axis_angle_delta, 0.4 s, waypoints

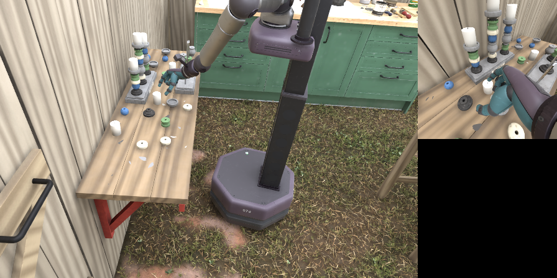R 502 233 910, 45 42 -79, 68 -73 0, 46, tips 15 5 124, 15 89 125, 6 44 75, -10 40 66, -21 39 60. Base. Camera 32 1362 1625, 16 -75 -64, -97 -25 6

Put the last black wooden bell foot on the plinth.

position: 1.1 2.7 -1.3; rotation: 0.29 -0.39 -0.87 15.1; gripper: 4.6; thumb: 0.0 0.0 0.0; index: 0.0 0.0 0.0; ring: 0.0 0.0 0.0; little: 0.0 0.0 0.0
